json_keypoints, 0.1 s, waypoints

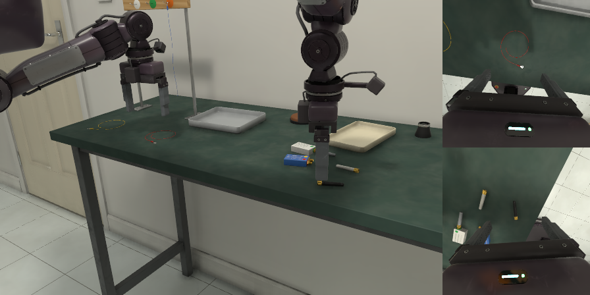R 377 -515 54, 0 0 -100, -95 -32 0, 110. L 443 -21 90, 0 0 -100, 0 -100 0, 110. Camera -334 -766 370, 78 52 -35, 54 -84 -7
{"right": {"points": [377.0, -515.0, 173.6, 438.6, -494.3, 53.5, 315.3, -535.4, 53.6]}, "left": {"points": [443.5, -21.2, 210.4, 443.2, -85.9, 90.3, 443.3, 44.1, 90.5]}}

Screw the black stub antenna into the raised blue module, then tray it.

{"right": {"points": [377.2, -515.0, 169.9, 438.8, -493.7, 50.1, 315.8, -535.7, 49.8]}, "left": {"points": [443.6, -21.3, 206.8, 443.4, -86.1, 86.7, 443.5, 43.9, 86.8]}}
